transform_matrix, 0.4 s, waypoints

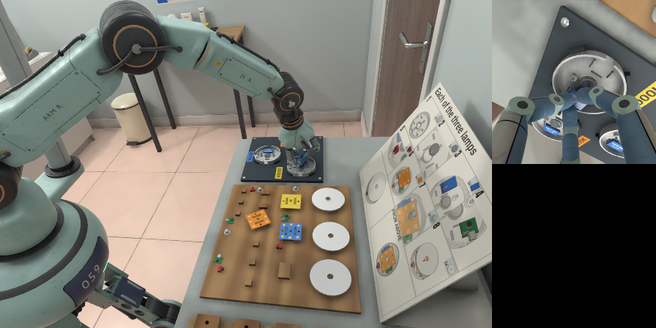R 520 409 35, 11 27 -96, -99 1 -11, 9, tips 0 -10 144, 13 4 146, -13 1 145. Base. Camera 592 -345 617, -24 75 -61, 97 20 -14
matrix: 0.019 -0.993 0.114 0.520 -0.963 0.013 0.269 0.409 -0.268 -0.115 -0.956 0.035; gripper: 0.009; thumb: 0.000 -0.010 0.144; index: 0.013 0.004 0.146; middle: -0.013 0.001 0.145
base: 0.000 0.000 0.000

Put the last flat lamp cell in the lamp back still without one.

matrix: 0.004 -1.000 0.022 0.521 -0.998 -0.003 0.062 0.409 -0.061 -0.022 -0.998 0.067; gripper: 0.029; thumb: 0.000 -0.022 0.146; index: 0.020 0.011 0.147; middle: -0.020 0.012 0.147
